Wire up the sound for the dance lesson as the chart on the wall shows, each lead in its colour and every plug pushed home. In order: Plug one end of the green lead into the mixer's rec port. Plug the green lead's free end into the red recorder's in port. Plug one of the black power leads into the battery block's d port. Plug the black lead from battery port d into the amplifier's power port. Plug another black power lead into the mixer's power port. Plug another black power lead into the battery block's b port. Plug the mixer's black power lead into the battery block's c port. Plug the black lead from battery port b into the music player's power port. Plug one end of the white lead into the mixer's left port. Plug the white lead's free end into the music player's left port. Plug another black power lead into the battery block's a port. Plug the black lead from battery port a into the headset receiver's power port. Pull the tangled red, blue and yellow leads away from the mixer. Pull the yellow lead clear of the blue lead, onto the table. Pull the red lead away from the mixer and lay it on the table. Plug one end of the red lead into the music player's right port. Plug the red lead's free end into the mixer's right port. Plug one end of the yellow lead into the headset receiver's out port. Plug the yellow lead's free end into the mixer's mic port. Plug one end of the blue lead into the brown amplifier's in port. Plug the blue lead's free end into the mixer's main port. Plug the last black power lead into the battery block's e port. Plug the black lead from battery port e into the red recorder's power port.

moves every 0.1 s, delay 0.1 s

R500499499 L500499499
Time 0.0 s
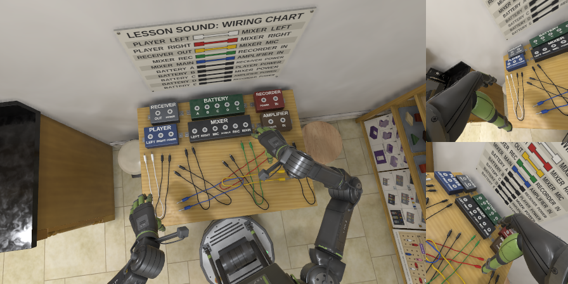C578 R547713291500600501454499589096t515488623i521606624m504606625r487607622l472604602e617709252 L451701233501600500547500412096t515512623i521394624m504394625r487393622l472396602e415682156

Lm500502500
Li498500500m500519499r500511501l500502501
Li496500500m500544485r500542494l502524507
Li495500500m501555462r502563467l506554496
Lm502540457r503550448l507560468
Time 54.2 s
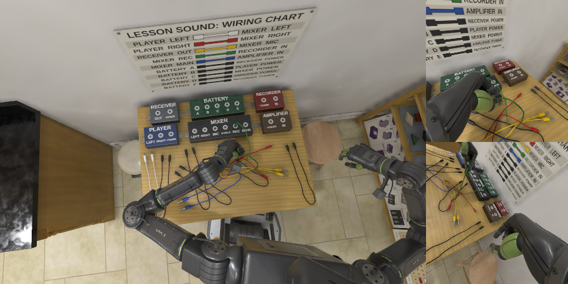C578 R626719278500600500432500574006t515532624i515562626m506543574r490540566l478539560e680710209 L529736290562579497496500400000t512458625i517448626m507455565r490457558l478459552e433716228

hold
R500498502 L504495505500503504500
R500496503501500501500 L508490510501506509500
R500497505 L513487515502509515500
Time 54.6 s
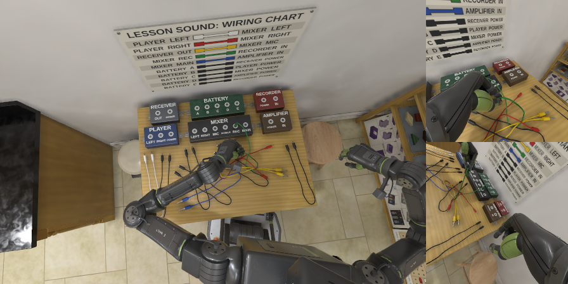C578 R626719278500600500432500574006t515532624i515562626m506543574r490540566l478539560e680710209 L529735291560580496495500400000t512458625i517448626m507455565r490457558l478459552e435716230

R500499506501500501500 L516488519503511519500
R500499507502500502500 L520487523505513523500t503491497i501510497l501500500
R501499507502500502500 L523487525506515525500
R501500508502500502500 L524486526508516526500t503490496i501511496r500500499
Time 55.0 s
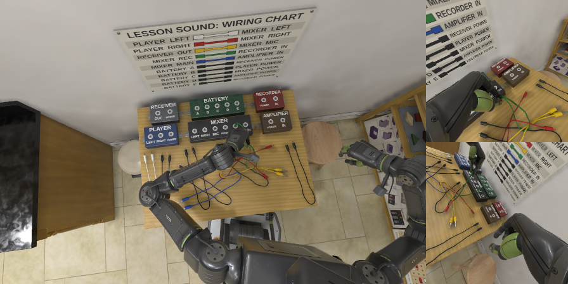C578 R626718281498600502432497574006t515532624i515562626m506543574r490540566l478539560e679711211 L535731300535593492478500402000t512458625i517448626m507455565r490457558l478459552e448717250

R500501510503501502500 L523488525510516525500t504487496i502512496m500500499l500499499
R499501510503501502500 L522489524512516524500t504485495i502513495r500500498
R499501511503500502500 L522490524513516524500t504483495i502515494
R499501513503500502500 L522490524515515523500t504482494i503517493m500500499
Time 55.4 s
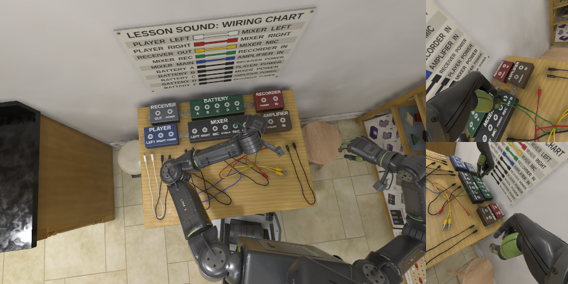C578 R626719286495600506433492574006t515532624i515562626m506543574r490540566l478539560e678712212 L544726312496600502455500411000t512459625i517449626m507455564r490457557l478458551e468708267

R499502514503500503500 L522491524516516522500i503517493
R500502515504500503500 L521492523517516520500
R500502516504501503500 L521493523518516519500
R499503516504501503500 L520493522520516518500t503483494
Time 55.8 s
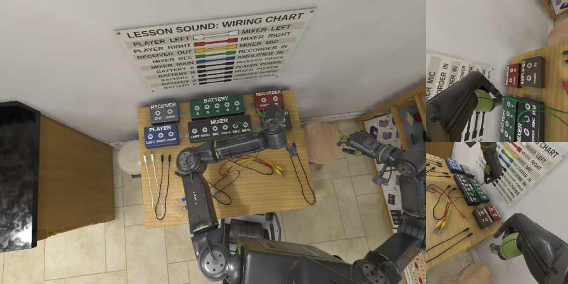C578 R626720293490599510433486573006t515532624i515562626m506543574r490540566l478539560e676715214 L553722324466590528435499424000t514458625i519448626m507455563r490457556l478458551e482700275

R499504517504500503500 L519493522521516517500
R499503517504500503500 L518494523522516516500
R499503516504501503500 L518495523522517515500e508494502
R499504516504501503500 L518495523523517513500e505497501
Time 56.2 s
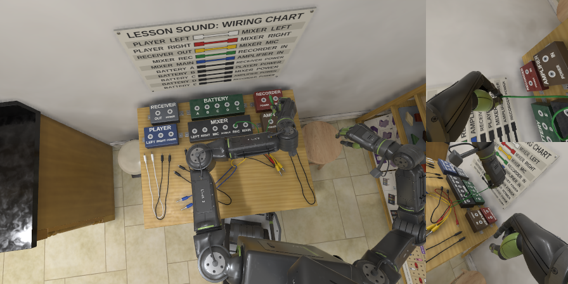C578 R626722301486598515434479573006t515532624i515562626m506543574r490540566l478539560e674717217 L561719336455565562419500441000t514458625i520448626m507455563r490457556l478458551e490696277

R499504517504500503500 L517495523524516511500e503502500
R499504517504500503500 L515497520522515509500
R499504517504501503500 L512497518520513508500
R499505516504501503500 L509498514516510505500
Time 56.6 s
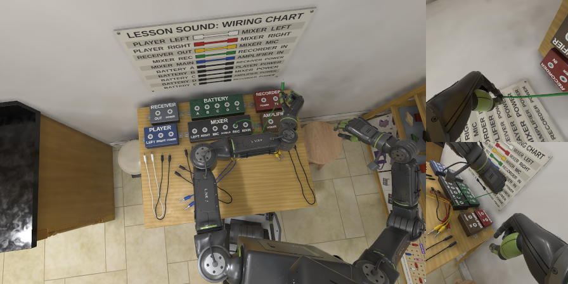C578 R626724309481596521436472571006t515532624i515562626m506543574r490540566l478539560e670720220 L569716347463531588408500461000t514458625i520448626m507455563r490457556l478458551e491696277

R499505516504500503500 L506498511511507503500
R500504516504500503500 L499496507502501500500
R500504516504501503500 L492495505492494497500
R499505516504501503500 L488497504485488494500
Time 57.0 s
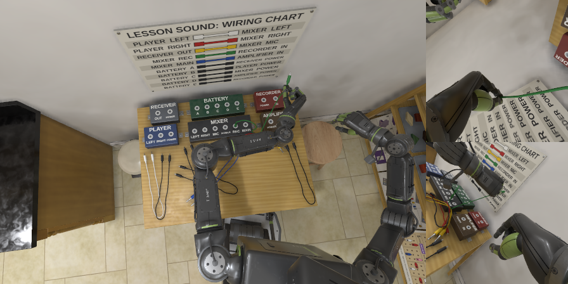C578 R626727317476594526438465570006t515532624i515562626m506543574r490540566l478539560e667723223 L572715353470515594405499470000t514458625i520448626m507455563r490457556l478458551e492698277

R499506516504500503500 L486500503481484492500
R499505517504500503500 L484503502478481488500
R499505516504501502500 L484505500476479485500e517493502
R499505516504501502500 L487507498476478483500e518495501
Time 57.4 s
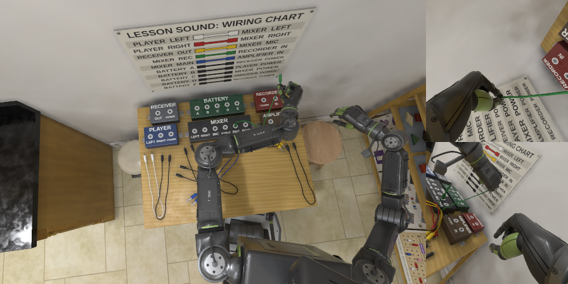C578 R626730325472591531440458568006t515532624i515562626m506543574r490540566l478539560e663725226 L566716354455544578414500449000t514458625i520448626m507455563r490457556l478458551e496695277

R499505516504500503500 L490508497477477481500t502485495i499516494r500499499e519498500
R499506516504500503500 L494510496479477478500t503483494i500517493
R499506516504501503500 L498510496481477477500t503486495i501515494
R499507516503501503500 L501511497483477475500t504490497i502511496
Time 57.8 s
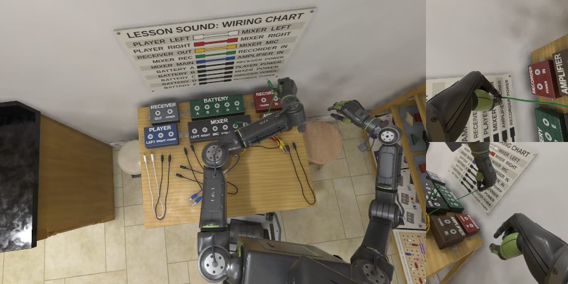C578 R626732333468587536442451566006t515532624i515562626m506543574r490540566l478539560e659726230 L562722352453579540436501423000t511458625i516448626m507455563r490457556l478458551e503694278

R499507515503500503500 L503513499485477474500t504492498i502510497r500501501
R498506514503500502500 L506514501488478473500m500500501l501501501
R499506513503501502500 L508515503491478472500m500500502
R499505511503501502500 L509516506493478472500r500500501
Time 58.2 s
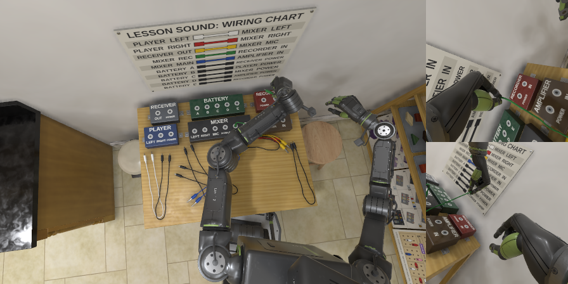C578 R626736340464584540445446564006t515532624i515562626m506543574r490540566l478539560e653727235 L566729351481598507466500406000t512458625i517447626m507455563r490457557l478458551e508697277

R499506510503501502500 L510518509495478472500
R499506509503500501500 L510520513498479471500e499520495
R499506508502500501500 L508521515500479471500t504491497
R499505508502500501500 L505521516502480474500t504489497i501512496m500500499
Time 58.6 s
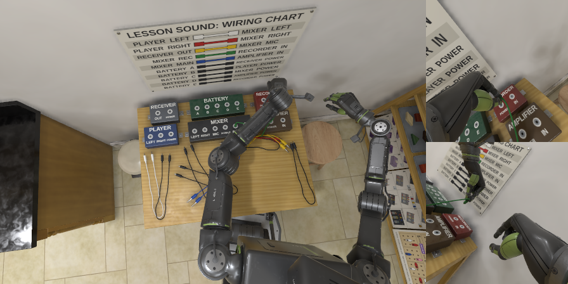C578 R626739345462581544447442562006t515532624i515562626m506543574r490540566l478539560e649727238 L572737355523597500498500400000t512458625i517447626m507455565r490457557l479459552e508706275

R498505506502500501500 L504522515504483477500t504488496i502514495r500500499l500499499
R498505504501500501500 L502520511504487483500t504486495i502515494
R499504503501501501500 L500518508503490488500t505485495i503516494m500500499
R499504502 L500515505503494492500t504486495i502515494
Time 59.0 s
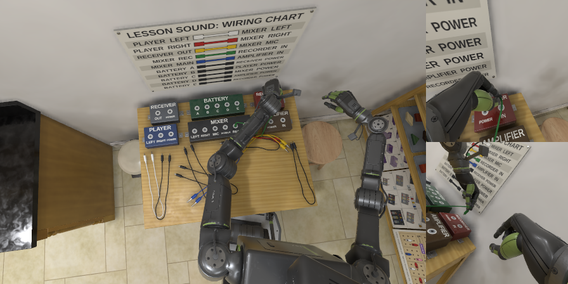C578 R626742349460579546448439560006t515532624i515562626m506543574r490540566l478539560e646726241 L575746362553584513524500403000t512458625i517448626m507455564r490457557l478458551e507716271

R499505501 L500512502502497495500t503491497i500510496
L499506500501498498500
Lt504492498i501510497m500500501r500500501l500501501
hold
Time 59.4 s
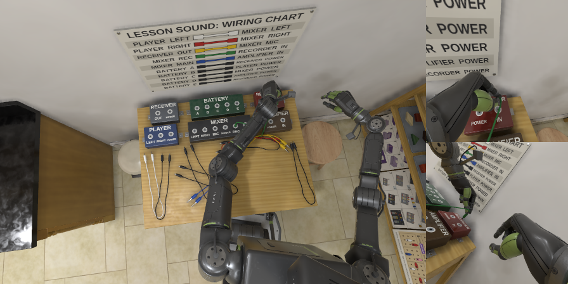C578 R626744350460579547449438560006t515532624i515562626m506543574r490540566l478539560e645726242 L576752365559579519530500405000t511457624i516447626m507455563r490457557l478458551e509719270

R499499498
Lm500500501
hold
L498498499
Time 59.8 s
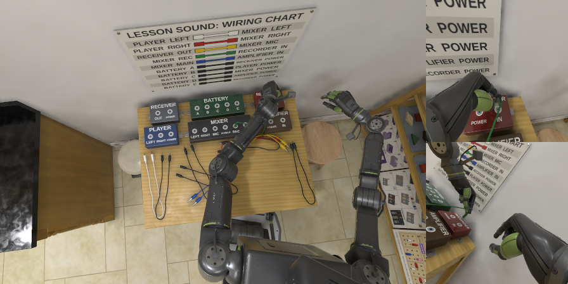C578 R626744350460579547449439560006t515532624i515562626m506543574r490540566l478539560e645726242 L576752365558579519530500405000t511458625i516447626m507455565r490458558l478459552e509720269

hold
L498498499
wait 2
L499499499499500499500
L498500499497500494500
L499501498496500489500
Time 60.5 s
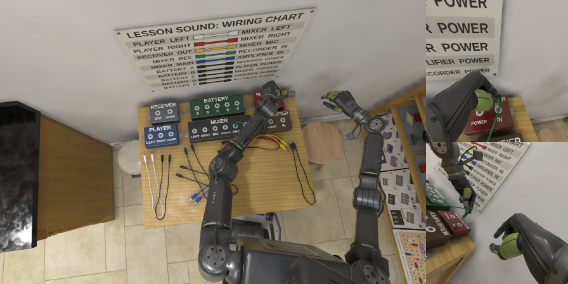C578 R626744350460579547449439560006t515532624i515562626m506543574r490540566l478539560e645726242 L576752365560578518530499405000t511458625i516447626m507455565r490458558l478459552e509719270

L498503498495500488500
L499502498494500487500
L499501499494500487500
L499502499495500488500
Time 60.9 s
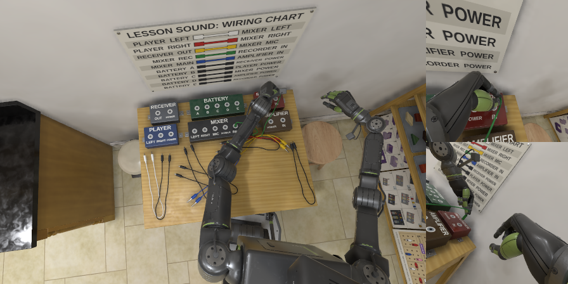C578 R626744350460579547449439560006t515532624i515562626m506543574r490540566l478539560e645726242 L576753365573567512529485405000t511458625i516447626m507455565r490458558l478459552e508721269

L499500498497500493500
hold
hold
hold
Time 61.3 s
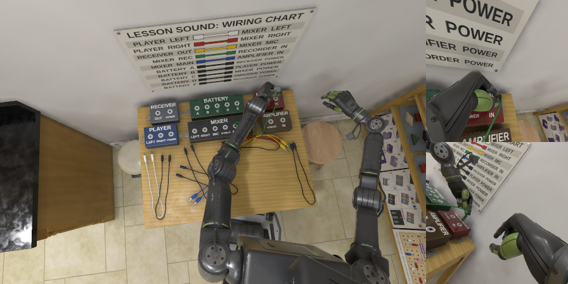C578 R626744350460579547449439560006t515532624i515562626m506543574r490540566l478539560e645726242 L576753364579561510527480406000t511458625i516447626m507455565r490458558l478459552e507722268

hold
hold
L499499498
hold
hold
L499498498
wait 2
R491498496500505500500 L499499498
R483498492500510500500 L500500498
R475499488500515500500 L500500497
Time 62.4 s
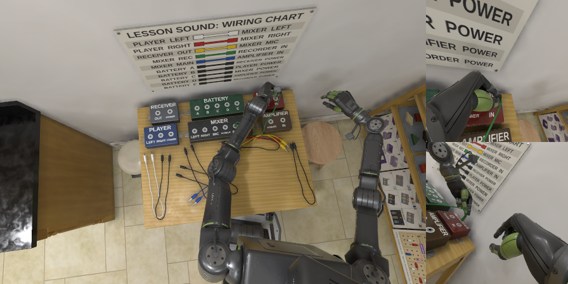C578 R625744350462579548451439562006t515532624i515562626m506543574r490540566l478539560e645728240 L576753364579561510527480406000t511458625i516447626m507455565r490458558l478459552e507722268

R468499486500518500500
R466498485501518500500e500518480 L499499498
R468497487501516501500e488519487 L499500498
R471498489501515501500
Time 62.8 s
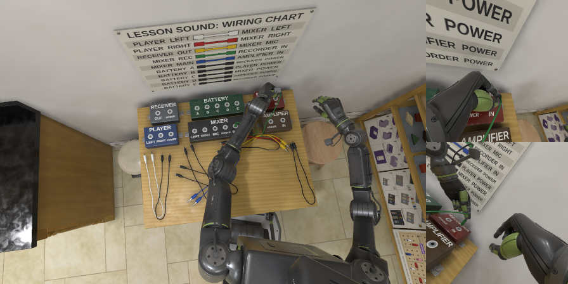C578 R614745345475579556467439572006t515532624i515562626m506543574r490540566l478539560e647738229 L577754364579561510527480406000t511458625i516447626m507455565r490458558l478459552e508722268

R476498491500514500500 L500500498
R481498492500512500500
R489499495500508500500
L499499498
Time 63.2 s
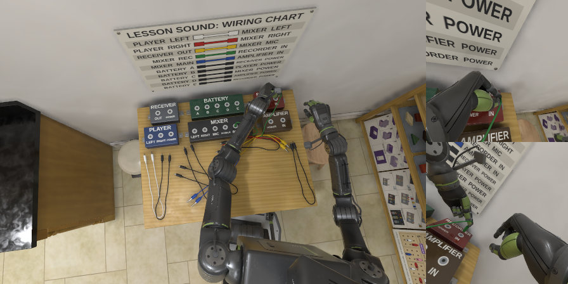C578 R603744341486579560483438577006t515532624i515562626m506543574r490540566l478539560e633748225 L577754364579561510527480406000t511458625i516447626m507455565r490458558l478459552e508722268

R500499499
hold
hold
hold
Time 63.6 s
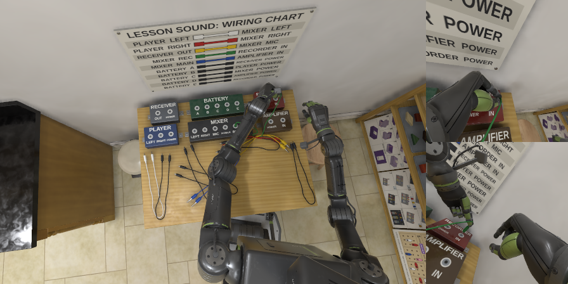C578 R603744341488579560485438577006t515532624i515562626m506543574r490540566l478539560e630750225 L577754364579561510527480406000t511458625i516447626m507455565r490458558l478459552e508722268

L500499497
L502500496
L502501496
L501501497
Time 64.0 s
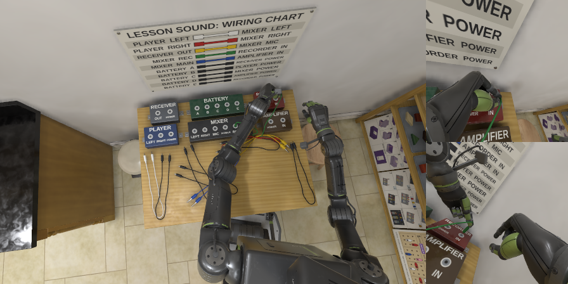C578 R603744341488579560485438577006t515532624i515562626m506543574r490540566l478539560e630750225 L578755363579561510527480406000t511458625i516447626m507455565r490458558l478459552e508723268

L499502498
L499503499
L499503499
L499501498
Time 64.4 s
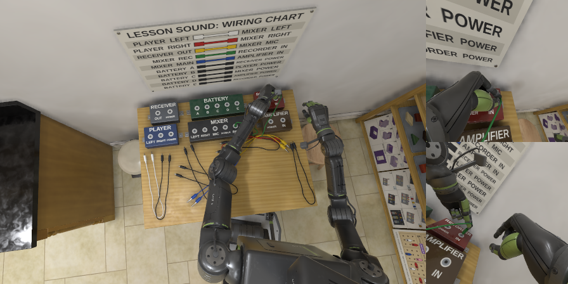C578 R603744341488579560485438577006t515532624i515562626m506543574r490540566l478539560e630750225 L578756363579561510527480406000t511458625i516447626m507455565r490458558l478459552e508723268

L499500499502500505500
L498499500505501510500
L498498500506501512500t504491497i502511496
L498498500506501513500e502492504
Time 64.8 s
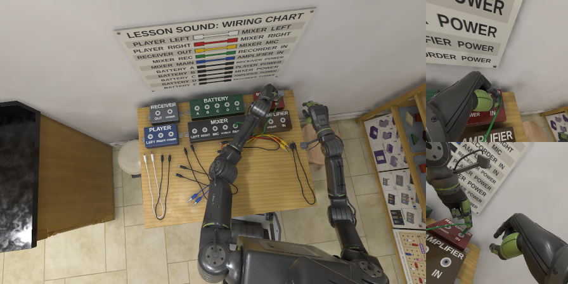C578 R603744341488579560485438577006t515532624i515562626m506543574r490540566l478539560e630750225 L577757363573567512528487405000t511458625i516447626m507455565r490458558l478459552e509723268

L499498500506501513500
L498498501506501512500
L499498499503501507500i501510497
hold
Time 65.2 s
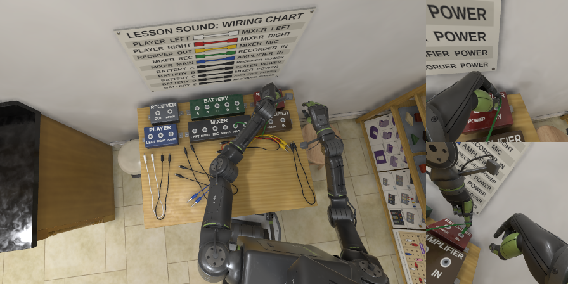C578 R603744341488579560485438577006t515532624i515562626m506543574r490540566l478539560e630749225 L576757364560578517528500404000t512458624i517448626m507455565r490458558l478459552e509720269

L500499499
hold
hold
L500502499
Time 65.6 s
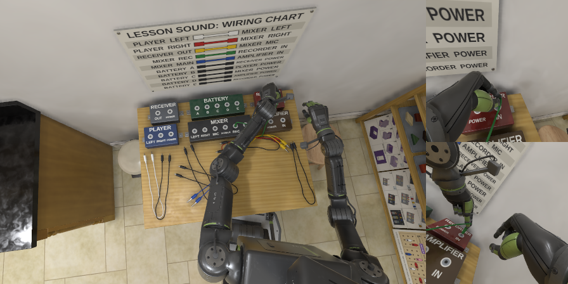C578 R603744341488579560485438577006t515532624i515562626m506543574r490540566l478539560e630749225 L576757364559579517528500404000t511458625i516448626m507455565r490458558l478459552e510720269

L500505499
L499507498
L499508498
L499509499r500500501l501500501
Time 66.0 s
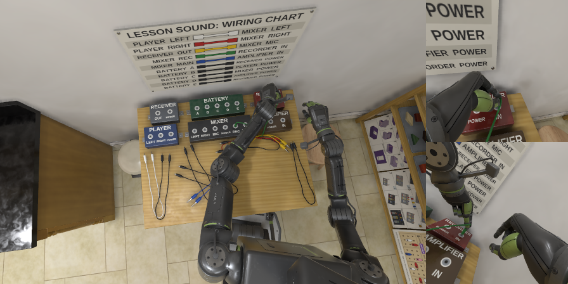C578 R603744341488579560485438577006t515532624i515562626m506543574r490540566l478539560e630749225 L577758365560578517528500404000t511458625i516448626m507455565r490458558l478459552e510720269

L499510499m500501501
L498512498t504489497i502511496r500501501
L498514498t504488497i502512496
L498517498t504487496i502513495
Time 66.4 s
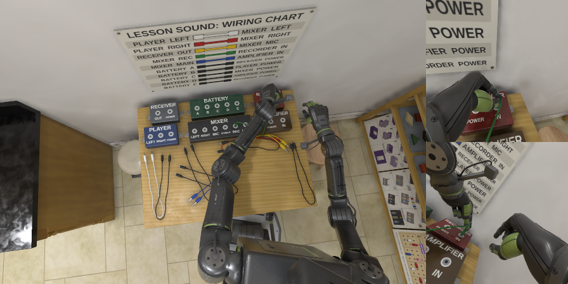C578 R603744340488579561485438577006t515532624i515562626m506543574r490540566l478539560e630749225 L577759365560578518527501404000t512458625i517448626m507456566r490458559l479459553e511720269

L497518498t504485495i502514494r499500499
Lt504484494i502514494m500499499l500500499
Lt506481494i503515494m500499498r500499498
Li502513495l500499499
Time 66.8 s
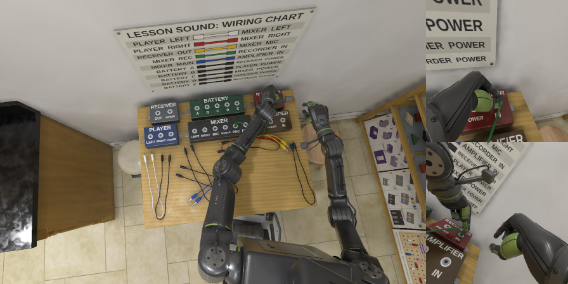C578 R603744341488579560485438577006t515532624i515562626m506543574r490540566l478539560e630749225 L577762365560578517527500404000t513459625i517452624m507456565r490458558l478459553e513721268

Lm500500498l500499499
L497506498r500499499
Lt501482494l500500499
Li494510495
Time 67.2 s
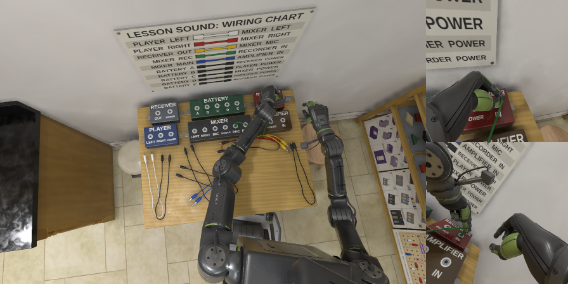C578 R603744341488579560485438577006t515532624i515562626m506543574r490540566l478539560e630749225 L577762364560578517527500404000t516458625i525454624m507455563r490457557l478458551e512721268

R500497499 L497504499
R499493498499499500500 L497502499
R499490497499498500500 L497500499t501485495i494508496m500500501l500500501
R499489496498498500500 L498500499t500498498i493498500m500501505r500501502l500500503
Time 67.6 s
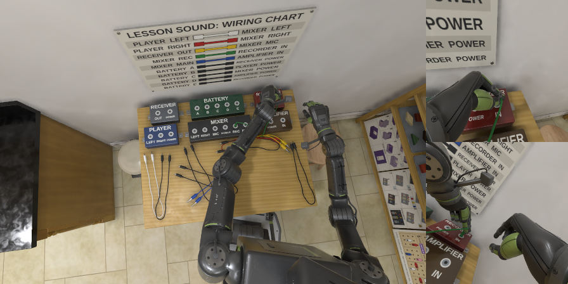C578 R603743340487579560484439577006t515532624i515562626m506543574r490540566l478539560e631749225 L577762364560578517527500404000t516458625i525455624m507455563r490457556l478458551e512721268

R499489494497497501500 L497500499t500510499i493486501m500502508r500501505l501502506
R499489492496496502500 L496500499t502514499i496482501m500500506r500502508l501502507
R499488490495496502500 L495497498t503515499i497482500m499500506r500502506
R498488489495495501500 L494490497t501511499i497491500r500501504l501501503
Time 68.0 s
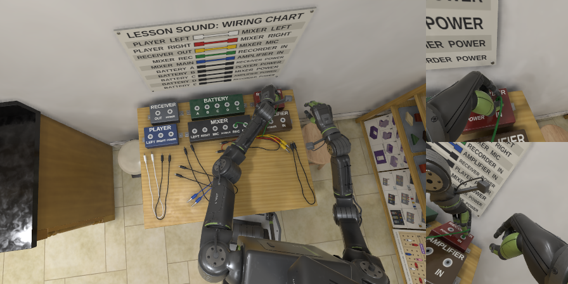C578 R603739338483582555481443580006t515532624i515562626m506543574r490540566l478539560e634747226 L577763365559579517528499404004t515467624i517439625m507457570r490459563l478460558e512721268

R498488488494494502500 L490486496t501508499i499498500m500500502
R499488487493493502500 L488483495t500502500i499499500m500500501r500500501
R499487486492493502500 L485481493500501500500t500497501i500504500r500500501
R499489485492492502500 L482480491500503501500
